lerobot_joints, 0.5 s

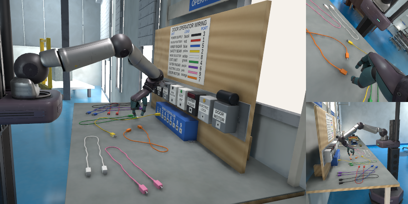R joints -4 72 42 54 152 -100 24, 533 192 74, 0 0 -100, -97 -25 0, 16, tips 15 25 124, 15 68 126, 7 43 74, -10 40 66, -21 40 59. Torso joints 720. Base. Camera 227 -926 392, 32 92 -21, 95 -31 6
{"j1.pos": -4.4, "j2.pos": 72.5, "j3.pos": 42.0, "j4.pos": 54.0, "j5.pos": 151.5, "j6.pos": -100.4, "j7.pos": 24.2, "grip.pos": 16, "thumb_x.pos": 14.8, "thumb_y.pos": 25.3, "thumb_z.pos": 124.2, "index_x.pos": 14.9, "index_y.pos": 68.4, "index_z.pos": 125.7, "middle_x.pos": 6.6, "middle_y.pos": 43.4, "middle_z.pos": 73.5, "ring_x.pos": -10.1, "ring_y.pos": 40.2, "ring_z.pos": 66.0, "little_x.pos": -21.1, "little_y.pos": 39.6, "little_z.pos": 59.4, "t1.pos": 720.3, "forward.pos": 0.0, "left.pos": 0.0, "turn_left.pos": 0.0}

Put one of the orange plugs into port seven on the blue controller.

{"j1.pos": -2.0, "j2.pos": 78.4, "j3.pos": 42.9, "j4.pos": 53.3, "j5.pos": 146.7, "j6.pos": -97.0, "j7.pos": 23.1, "grip.pos": 16, "thumb_x.pos": 14.8, "thumb_y.pos": 25.5, "thumb_z.pos": 124.2, "index_x.pos": 14.3, "index_y.pos": 68.4, "index_z.pos": 125.6, "middle_x.pos": 6.5, "middle_y.pos": 43.1, "middle_z.pos": 72.9, "ring_x.pos": -10.2, "ring_y.pos": 40.1, "ring_z.pos": 66.0, "little_x.pos": -20.8, "little_y.pos": 39.6, "little_z.pos": 59.5, "t1.pos": 720.2, "forward.pos": 0.2, "left.pos": 0.0, "turn_left.pos": 0.0}
